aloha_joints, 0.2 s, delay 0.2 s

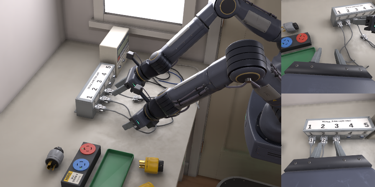R joints -28 71 -2 70 85 -24 97, 688 93 89, 73 13 -67, 16 -99 -1, 44. L joints 35 33 20 110 45 0 89, 553 294 117, 64 -20 -74, -29 -96 0, 44. Torso joints 534. Camera 185 1308 1058, 25 -76 -60, -94 -33 3
[0.617, 0.570, 0.341, 1.920, 0.777, -0.004, 1.553, 0.40, -0.489, 1.246, -0.041, 1.213, 1.479, -0.420, 1.694, 0.40, 0.534]

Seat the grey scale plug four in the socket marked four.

[0.616, 0.571, 0.340, 1.919, 0.777, -0.004, 1.553, 0.40, -0.263, 1.042, 0.078, 1.605, 0.790, -0.351, 2.077, 0.45, 0.534]
